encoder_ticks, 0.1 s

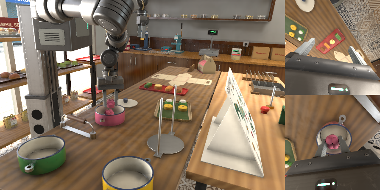R joints 89 38 -123 137 -66 -24 74, 328 -263 97, 0 0 -100, -94 -34 0, 38. L joints 140 34 -128 126 -62 29 -170, 430 260 375, 0 -1 -100, -26 97 -1, 110. Torso joints 858. Camera 505 -1145 436, -4 95 -31, 100 5 3
3066,2479,650,3609,1293,1774,2894,38,3643,2440,591,3477,1346,2378,111,110,858

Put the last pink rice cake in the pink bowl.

3039,2477,640,3581,1312,1753,2864,37,3642,2440,591,3477,1347,2378,111,110,859
